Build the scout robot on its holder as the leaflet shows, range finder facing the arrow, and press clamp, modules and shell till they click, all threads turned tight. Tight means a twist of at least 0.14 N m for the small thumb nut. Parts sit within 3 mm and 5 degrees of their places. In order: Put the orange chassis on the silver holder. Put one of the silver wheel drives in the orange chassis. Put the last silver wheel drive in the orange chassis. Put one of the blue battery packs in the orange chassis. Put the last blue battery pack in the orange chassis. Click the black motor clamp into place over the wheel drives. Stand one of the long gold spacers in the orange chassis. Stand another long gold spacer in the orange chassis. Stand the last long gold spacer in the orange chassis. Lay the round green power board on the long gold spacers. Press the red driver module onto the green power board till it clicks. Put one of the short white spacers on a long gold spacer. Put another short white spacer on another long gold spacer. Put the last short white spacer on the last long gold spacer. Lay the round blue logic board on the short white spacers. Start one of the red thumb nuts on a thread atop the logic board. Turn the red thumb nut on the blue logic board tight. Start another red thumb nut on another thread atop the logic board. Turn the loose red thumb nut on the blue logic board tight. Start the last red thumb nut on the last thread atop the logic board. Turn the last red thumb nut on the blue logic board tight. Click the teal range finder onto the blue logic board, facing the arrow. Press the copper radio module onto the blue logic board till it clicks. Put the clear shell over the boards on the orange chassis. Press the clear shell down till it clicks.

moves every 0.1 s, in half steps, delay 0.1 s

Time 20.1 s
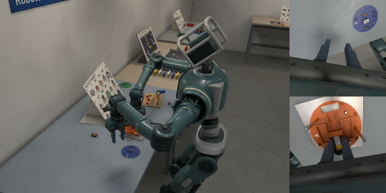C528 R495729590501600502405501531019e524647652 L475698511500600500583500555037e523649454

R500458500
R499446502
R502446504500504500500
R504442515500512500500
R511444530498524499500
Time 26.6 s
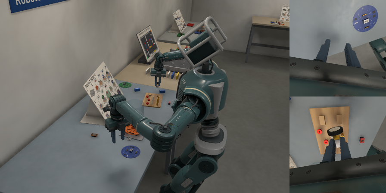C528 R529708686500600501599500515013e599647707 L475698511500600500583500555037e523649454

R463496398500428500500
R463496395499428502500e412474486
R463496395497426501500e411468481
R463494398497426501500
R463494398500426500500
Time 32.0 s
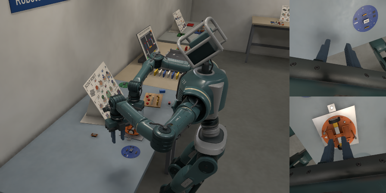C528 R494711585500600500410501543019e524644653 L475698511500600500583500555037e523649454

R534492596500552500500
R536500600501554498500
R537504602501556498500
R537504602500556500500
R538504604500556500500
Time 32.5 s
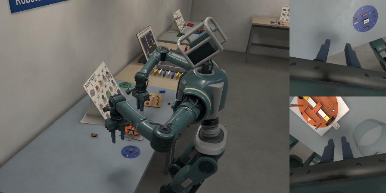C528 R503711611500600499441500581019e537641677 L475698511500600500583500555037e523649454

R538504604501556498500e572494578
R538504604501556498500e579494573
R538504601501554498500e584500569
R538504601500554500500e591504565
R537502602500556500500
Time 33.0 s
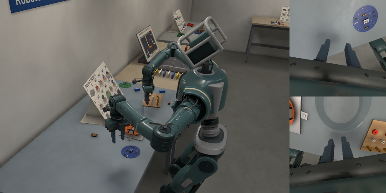C528 R513712638500600499487501599019e559641696 L475698511500600500583500555037e523649454

R538502604501556498500
R540504602501554498500
R538504601501554498500
R537504602501556498500
R537504602501556498500
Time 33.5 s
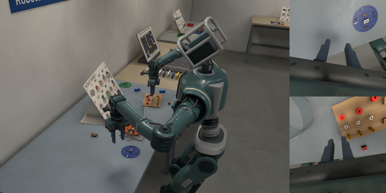C528 R523712664500600499538501593019e585645706 L475698511500600500583500555037e523649454

R537504602503556499500e585512510
R538502604503556499500
R538502601500554500500
R538504601500554500500
R538504604501556498500
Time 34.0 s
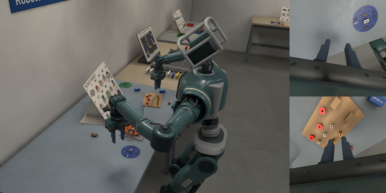C528 R533713691500600499578501563019e606650707 L475698511500600500583500555037e523649454

R537502602503556499500
R536504600503554499500
R536514592501550498500
R531522582501544498500
R521534555500530500500
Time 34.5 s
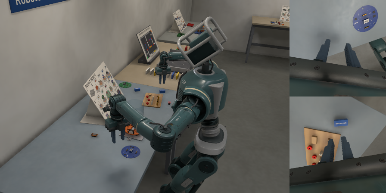C528 R542716716500600499598500520019e616654705 L475698511500600500583500555037e523649454

R510540528502514501500
R503528509
hold
R499502497500500500500
hold
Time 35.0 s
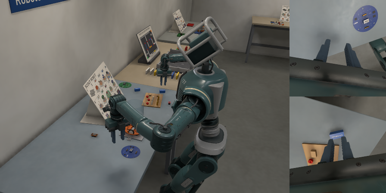C528 R543722720500600500599500514019e616654705 L475698511500600500583500555037e523649454

R498504499500500500533
R497518498
R498536496
R497544493
R497544493
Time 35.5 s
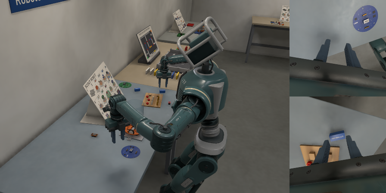C528 R543728719500600500599500514051e615654706 L475698511500600500583500555037e523649454

R499540497
R500534500
R500520500
R500508500
hold
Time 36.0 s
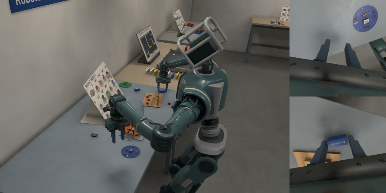C528 R543735718500600500599500514052e613655706 L475698511500600500583500555037e523649454

hold
R500500500501498498460
R500500500501498498460
R500500500500500500460
R500500500500500500490
R500500500500500500490
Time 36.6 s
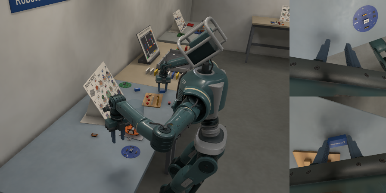C528 R543735718500600500599500514043e612655706 L475698511500600500583500555037e523649454

R500500500500500500490
R499488497
R499466494
R489450478500494500500
R477452448500488500500
R465460423500482500500e478488504
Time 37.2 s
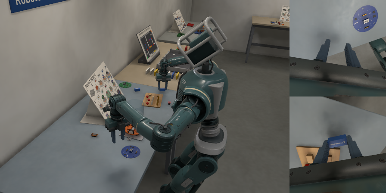C528 R541728715500600500599500517043e613654706 L475698511500600500583500555037e523649454

R459468407498478499500e463484504
R457474400498476499500e453482505
R456476398500476500500e446478504
R458476399500476500500
R457474400497476501500
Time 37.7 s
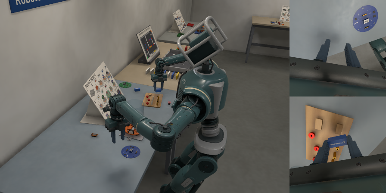C528 R531720690500600501593499537043e600649707 L475698511500600500583500555037e523649454

R458476399497476501500
R457476400500476500500
R458476399500476500500
R458476399500476500500e408470476
R458474399499476502500
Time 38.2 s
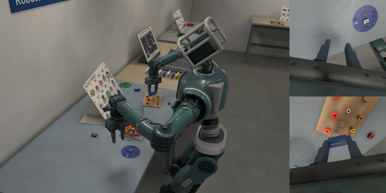C528 R520714664501600501583499556043e578643704 L475698511500600500583500555037e523649454

R457474400499476502500
R457476400498476499500
R457476400498476499500
R457476400499476502500
R458474399499476502500e419478435
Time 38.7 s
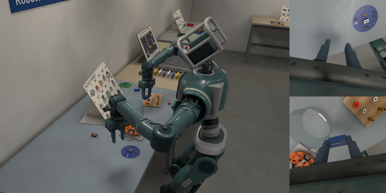C528 R508707638501600501569499573043e554638692 L475698511500600500583500555037e523649454

R458474399500476500500e421478427
R457476400500476500500e428486424
R457478400499476502500e435492422
R457476400499476502500e441492416
R458474399499476502500
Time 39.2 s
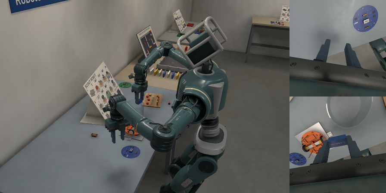C528 R497701611500600501551499586043e535634671 L475698511500600500583500555037e523649454

R458476401500476500500
R463490409500480500500
R469516425499484502500
R476538450499488502500
R487550477
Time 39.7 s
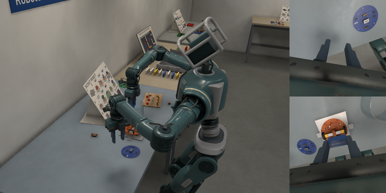C528 R488700588500600501534499594043e525637651 L475698511500600500583500555037e523649454

R497556493499498502500
R500558500
R502556501
R500554500
R500554500
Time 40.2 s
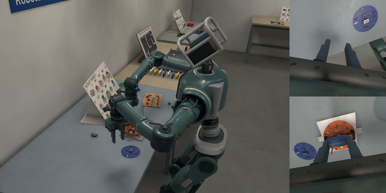C528 R487714586500600501533499594043e523644650 L475698511500600500583500555037e523649454

R500550500
R500538500
hold
R502504501
hold
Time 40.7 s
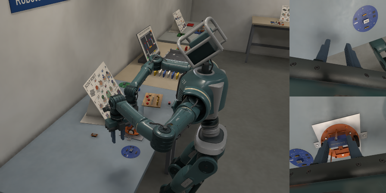C528 R487723586500600501533500594043e523648649 L475698511500600500583500555037e523649454

hold
hold
R497502501
R497506501
R499510502
R500512500
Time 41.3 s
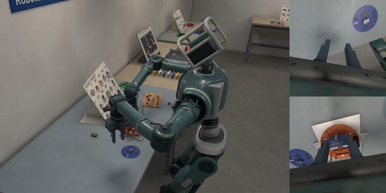C528 R487724586500600501533500594043e523649649 L475698511500600500583500555037e523649454

R500514500
R500516500
R500516500
R500516500
R500510500
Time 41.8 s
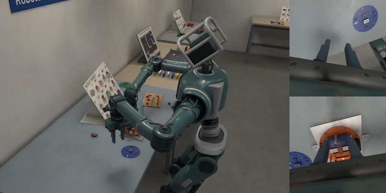C528 R487728587500600501533500594043e522651649 L475698511500600500583500555037e523649454

hold
hold
R500502500500498500510
R500502500500498500506
R500502500500500500500
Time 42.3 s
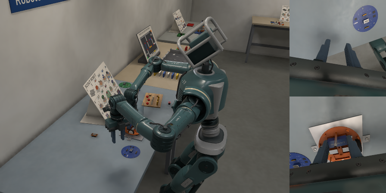C528 R487729587500600501532499595052e522652649 L475698511500600500583500555037e523649454

hold
hold
hold
R500480500
R500458500
R500446500
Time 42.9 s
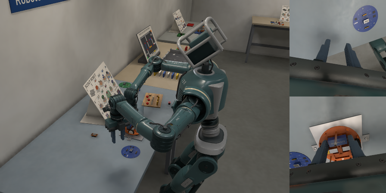C528 R487725586500600501532499595049e523649649 L475698511500600500583500555037e523649454

R501446503
R500444514500498500500
R502444533500496500500
R504460561501492498500
R506478587501488498500
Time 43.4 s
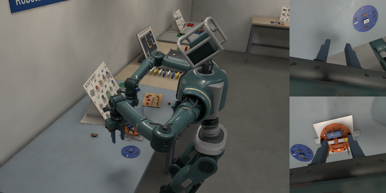C528 R487711593500600501529499596049e526642656 L475698511500600500583500555037e523649454

R506494601500486500500
R507500607500486500500e543492580
R507502607500486500500
R507502607501486498500
R509504608501486498500
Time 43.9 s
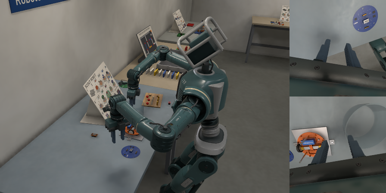C528 R489711621499600501517499599049e537641677 L475698511500600500583500555037e523649454

R509504608501486498500
R509502608500484500500
R507502607500484500500
R506502608500486500500
R508504609501486498500
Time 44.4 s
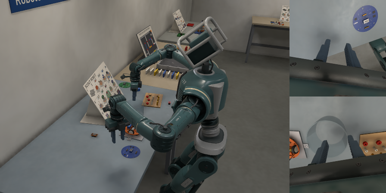C528 R491711649499600500503500600049e552643692 L475698511500600500583500555037e523649454

R509502608501486498500e550502534
R507502607501486498500e546502529
R507500607500486500500e545502526
R509502608500486500500
R507502607500486500500
